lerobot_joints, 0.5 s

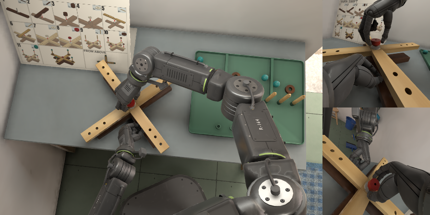R joints 51 24 -72 66 97 -66 -81, 485 -52 100, -1 2 -100, -33 94 3, 35, tips 12 15 104, 20 63 105, 5 63 105, -8 34 55, -18 34 49. L joints -1 13 -47 90 -20 -28 92, 403 -52 33, 15 -68 -71, -98 -20 0, 0, tips 15 -33 104, 14 -44 104, 6 -37 60, -8 -34 54, -18 -33 48. Torso joints 855. Base. Camera 187 -37 1130, 23 -10 -97, -40 -92 0
{"right_j1.pos": 51.1, "right_j2.pos": 23.8, "right_j3.pos": -72.4, "right_j4.pos": 66.4, "right_j5.pos": 96.8, "right_j6.pos": -66.0, "right_j7.pos": -81.3, "right_grip.pos": 44, "right_thumb_x.pos": 12.5, "right_thumb_y.pos": 15.3, "right_thumb_z.pos": 104.0, "right_index_x.pos": 20.2, "right_index_y.pos": 63.1, "right_index_z.pos": 105.3, "right_middle_x.pos": 4.9, "right_middle_y.pos": 63.2, "right_middle_z.pos": 104.9, "right_ring_x.pos": -8.1, "right_ring_y.pos": 34.1, "right_ring_z.pos": 54.5, "right_little_x.pos": -18.5, "right_little_y.pos": 33.7, "right_little_z.pos": 48.7, "left_j1.pos": -1.4, "left_j2.pos": 12.9, "left_j3.pos": -47.0, "left_j4.pos": 90.1, "left_j5.pos": -20.1, "left_j6.pos": -28.1, "left_j7.pos": 92.2, "left_grip.pos": 0, "left_thumb_x.pos": 15.2, "left_thumb_y.pos": -33.3, "left_thumb_z.pos": 103.7, "left_index_x.pos": 14.1, "left_index_y.pos": -43.7, "left_index_z.pos": 104.0, "left_middle_x.pos": 5.5, "left_middle_y.pos": -36.8, "left_middle_z.pos": 60.4, "left_ring_x.pos": -7.9, "left_ring_y.pos": -34.5, "left_ring_z.pos": 53.6, "left_little_x.pos": -18.2, "left_little_y.pos": -33.4, "left_little_z.pos": 48.3, "t1.pos": 855.2, "forward.pos": 0.0, "left.pos": 0.0, "turn_left.pos": 0.0}

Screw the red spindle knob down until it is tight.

{"right_j1.pos": 51.3, "right_j2.pos": 23.4, "right_j3.pos": -72.5, "right_j4.pos": 65.6, "right_j5.pos": 96.9, "right_j6.pos": -66.6, "right_j7.pos": -82.1, "right_grip.pos": 31, "right_thumb_x.pos": 12.5, "right_thumb_y.pos": 20.3, "right_thumb_z.pos": 104.0, "right_index_x.pos": 20.2, "right_index_y.pos": 57.0, "right_index_z.pos": 105.3, "right_middle_x.pos": 4.9, "right_middle_y.pos": 59.2, "right_middle_z.pos": 104.9, "right_ring_x.pos": -8.1, "right_ring_y.pos": 34.2, "right_ring_z.pos": 55.1, "right_little_x.pos": -17.5, "right_little_y.pos": 32.7, "right_little_z.pos": 50.5, "left_j1.pos": -1.2, "left_j2.pos": 12.8, "left_j3.pos": -47.1, "left_j4.pos": 89.5, "left_j5.pos": -20.0, "left_j6.pos": -28.1, "left_j7.pos": 92.1, "left_grip.pos": 0, "left_thumb_x.pos": 12.6, "left_thumb_y.pos": -31.9, "left_thumb_z.pos": 103.7, "left_index_x.pos": 13.5, "left_index_y.pos": -46.4, "left_index_z.pos": 105.1, "left_middle_x.pos": 5.5, "left_middle_y.pos": -36.9, "left_middle_z.pos": 60.4, "left_ring_x.pos": -7.9, "left_ring_y.pos": -33.5, "left_ring_z.pos": 54.7, "left_little_x.pos": -18.2, "left_little_y.pos": -33.4, "left_little_z.pos": 49.3, "t1.pos": 854.8, "forward.pos": 0.1, "left.pos": -0.1, "turn_left.pos": 0.0}
